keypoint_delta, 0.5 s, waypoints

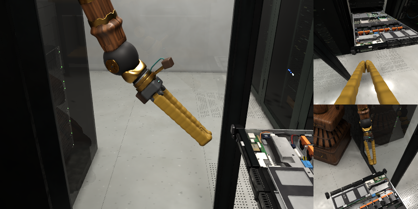R 130 437 711, 72 68 -15, -14 -7 -99, 0. Camera 1190, 0 43 90, 100 1 0

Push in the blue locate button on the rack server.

R541527510508491498509490498
